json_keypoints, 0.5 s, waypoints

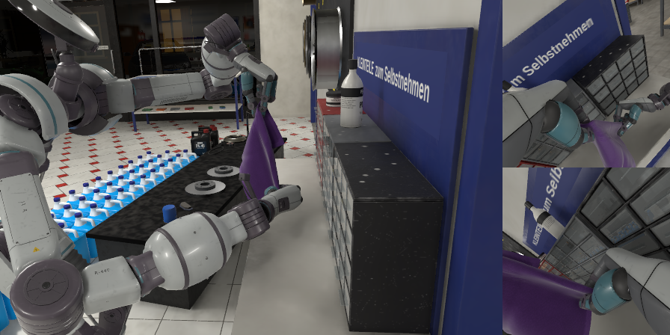R 712 1 988, -24 96 -17, 97 24 0, 0, tips 20 47 154, 25 68 156, 9 56 78. L 666 58 1214, 0 -1 -100, -97 26 0, 0, tips 22 -45 154, 26 -66 156, 9 -56 79. Camera 765 -1116 1422, -11 95 -31, 99 10 -5
{"right": {"points": [740.6, -113.3, 1008.7, 702.3, -1.1, 987.8, 721.7, 3.7, 987.8], "thumb": [20.4, 47.5, 154.2], "index": [24.8, 67.9, 155.9], "middle": [8.9, 56.1, 78.3]}, "left": {"points": [666.1, 59.1, 1333.8, 656.2, 60.8, 1213.8, 675.5, 55.6, 1213.8], "thumb": [22.1, -45.1, 154.4], "index": [26.2, -66.0, 155.6], "middle": [8.9, -56.0, 78.6]}}

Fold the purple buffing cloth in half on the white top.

{"right": {"points": [714.4, -147.2, 1038.7, 679.4, -39.8, 996.9, 698.9, -35.3, 996.8], "thumb": [23.6, 73.4, 144.6], "index": [28.8, 41.5, 145.1], "middle": [8.9, 56.3, 78.1]}, "left": {"points": [641.6, 76.2, 1304.8, 629.3, 66.6, 1185.4, 649.1, 62.0, 1185.5], "thumb": [23.5, -71.3, 144.5], "index": [28.7, -41.9, 146.0], "middle": [8.9, -55.2, 79.2]}}
